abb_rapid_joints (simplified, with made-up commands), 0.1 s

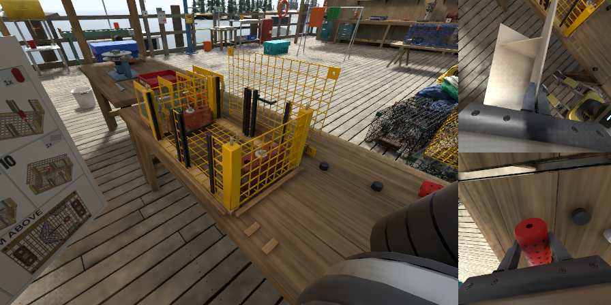R joints 108 125 -110 44 -80 65 88, -6 -800 791, 25 -20 -95, -13 96 -24, 53. L joints 116 43 -66 105 -62 104 18, 362 128 1179, 19 -28 -94, -83 -56 0, 3. Torso joints 346. Base. Head -40 36. Camera 107 -56 1235, 62 -52 -59, -64 -77 0
T_ROB_R: MoveAbsJ [108.2,124.9,-110.4,44.3,-80.4,64.8,88.0], v10, fine, tool0;
T_ROB_R: g_MoveTo 53.1;
T_ROB_L: MoveAbsJ [116.3,43.2,-65.5,104.7,-62.1,104.0,17.7], v10, fine, tool0;
T_ROB_L: g_MoveTo 2.7;
Set_torso [346.3];
Set_base [0.0,0.0,0.0];
Set_head [-40.0,36.0];

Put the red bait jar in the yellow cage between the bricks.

T_ROB_R: MoveAbsJ [97.4,124.5,-109.2,58.4,-91.2,62.8,103.4], v600, fine, tool0;
T_ROB_R: g_MoveTo 49.2;
T_ROB_L: MoveAbsJ [116.5,43.0,-65.5,104.6,-62.2,104.2,17.6], v10, fine, tool0;
T_ROB_L: g_MoveTo 0.2;
Set_base [0.3,0.0,0.0];
